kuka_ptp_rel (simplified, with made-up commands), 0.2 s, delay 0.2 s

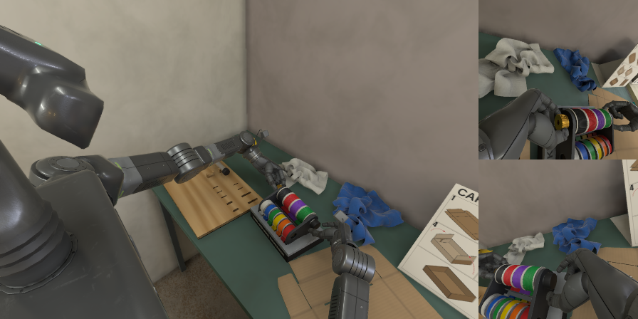R joints 29 13 -32 83 41 -47 57, 558 12 97, 3 82 -57, 98 -14 -16, 27, tips 15 17 124, 15 75 125, 6 44 74, -10 40 66, -21 39 60. L joints 59 21 -26 20 87 -80 4, 590 220 100, -38 -84 -39, -85 15 50, 15, tips 16 -26 124, 15 -67 125, 7 -45 63, -10 -42 56, -22 -42 51. Torso joints 379. Base. Camera 71 -235 741, 48 64 -60, 79 -61 -3

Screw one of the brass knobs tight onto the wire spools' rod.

R: PTP_REL {A1 -3.38, A2 -0.44, A3 -0.81, A4 0.60, A5 -5.08, A6 11.06, A7 -4.45}
R: GRIP(24.5)
L: GRIP(0.1)
